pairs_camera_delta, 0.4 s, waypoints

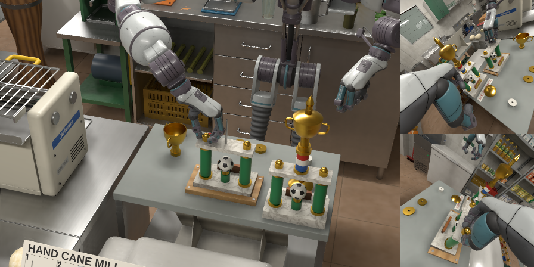R 17 3 1839, -1 82 58, 94 21 -28, 19, tips 21 38 153, 34 77 155, 9 78 154. L 457 -78 1804, 0 81 59, 72 -41 56, 29, tips 24 -24 133, 24 -92 135, 9 -54 93. Base. Camera 1273, 0 -81 -58

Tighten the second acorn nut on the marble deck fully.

R: position x=+0 y=+0 z=+1 rotation rx=+0.1 ry=+10.9 rz=+7.9 grip=-19 thumb thumb_x=+2 thumb_y=+20 thumb_z=-7 index index_x=-2 index_y=-12 index_z=-4 middle middle_x=-1 middle_y=-9 middle_z=-4 | L: position x=+0 y=+0 z=+0 grip=+1 thumb thumb_x=+0 thumb_y=+1 thumb_z=+0 index index_x=+0 index_y=+0 index_z=+0 middle middle_x=+0 middle_y=+0 middle_z=+0 | base forward=+0 left=+0 turn_left=+0.0
